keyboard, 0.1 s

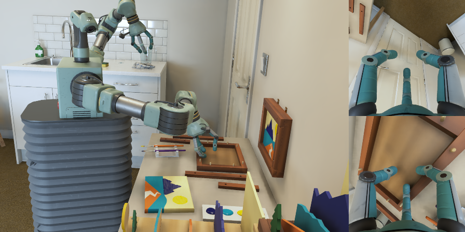R 159 560 1250, 43 90 -2, -90 43 5, 46, tips 0 -32 147, 27 14 146, -28 15 146. L -145 201 1705, 37 91 17, -84 24 49, 47, tips 0 32 147, 27 -16 146, -27 -16 146. Base. Camera 593, 1 31 95, 100 -4 0

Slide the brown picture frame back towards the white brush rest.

R> d1 r2 z7 index 0 1 0 L> x1
